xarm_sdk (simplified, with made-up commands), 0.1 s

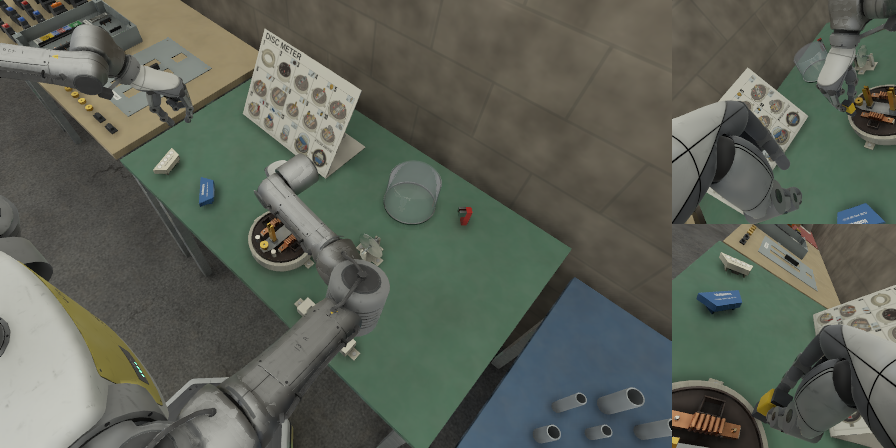R 625 205 120, 2 2 -100, 29 96 3, 6, tips 16 35 134, 18 66 136, 7 48 68, -11 46 60. L 526 440 314, 0 0 -100, -87 50 0, 12, tips 15 -31 134, 16 -71 135, 7 -47 80, -11 -43 71. Base. Camera 230 -372 1044, 39 36 -84, 68 -73 1
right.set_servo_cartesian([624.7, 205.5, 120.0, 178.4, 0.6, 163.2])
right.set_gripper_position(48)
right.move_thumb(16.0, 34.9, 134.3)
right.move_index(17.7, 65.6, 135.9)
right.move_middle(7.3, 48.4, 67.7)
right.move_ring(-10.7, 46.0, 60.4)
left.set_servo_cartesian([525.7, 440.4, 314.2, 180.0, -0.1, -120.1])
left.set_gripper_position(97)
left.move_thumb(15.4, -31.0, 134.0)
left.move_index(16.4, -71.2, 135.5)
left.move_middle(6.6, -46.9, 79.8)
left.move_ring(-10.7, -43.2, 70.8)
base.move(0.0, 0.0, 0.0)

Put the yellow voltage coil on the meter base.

right.set_servo_cartesian([593.5, 206.2, 122.2, 178.4, 0.0, 171.2])
right.set_gripper_position(0)
right.move_thumb(17.9, 49.7, 130.0)
right.move_index(19.6, 50.5, 130.8)
right.move_middle(7.2, 48.4, 67.6)
right.move_ring(-10.6, 45.7, 60.5)
left.set_servo_cartesian([525.7, 440.4, 314.3, 179.9, 0.0, -120.0])
left.move_thumb(15.1, -31.5, 133.9)
left.move_index(16.2, -70.7, 135.4)
left.move_middle(6.5, -47.0, 80.0)
left.move_ring(-10.7, -43.1, 70.8)
base.move(0.1, -0.1, 0.0)
